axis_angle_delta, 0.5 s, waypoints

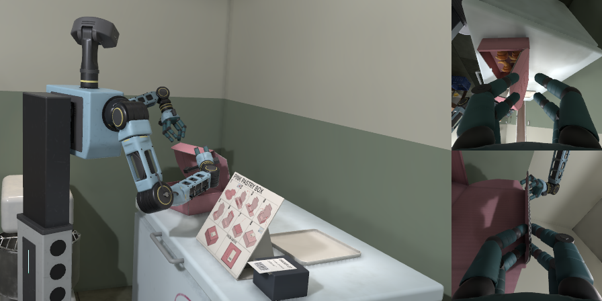R 519 -95 243, 52 83 22, -40 1 92, 0, tips 18 -4 130, 19 9 131, -19 6 130, -19 -7 130. L 606 182 264, 1 -57 -82, 100 -3 4, 23, tips 19 20 131, 19 -19 131, -19 -19 131, -19 19 131. Base. Camera -828 -1597 612, 69 70 -17, 72 -69 6

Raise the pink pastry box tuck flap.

right position: 2.8 -0.1 3.0; rotation: 0.02 1.00 -0.01 40.1; thumb: 0.0 1.6 -0.9; index: 0.0 -3.2 -2.2; middle: 0.0 -2.6 -1.7; ring: 0.0 2.8 -1.9
left position: 0.0 0.0 0.0; gripper: 2.3; thumb: 0.0 0.0 0.0; index: 0.0 0.0 0.0; middle: 0.0 0.0 0.0; ring: 0.0 0.0 0.0
base: 0.0 0.0 0.0
